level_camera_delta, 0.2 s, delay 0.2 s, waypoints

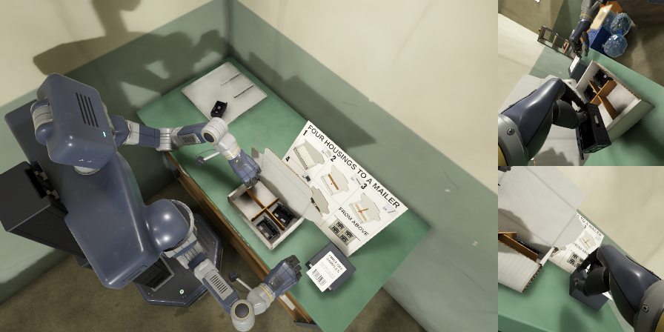R 160 995 157, 51 73 45, 55 -68 48, 5, tips 15 32 124, 16 62 126, 7 43 74, -10 40 66, -22 39 59. L 29 946 426, 37 93 4, -51 17 84, 0, tips 15 -35 124, 16 -55 126, 6 -45 63, -10 -43 56, -22 -42 51. Base. Camera 1906, 2 89 46, 100 -2 0

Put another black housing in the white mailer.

R500500500500500500499t500501500i500501500m500500499r500500500l500500499 L559523471496489495500t502482493i503517493m500500500r500500500l501501500 B500500500
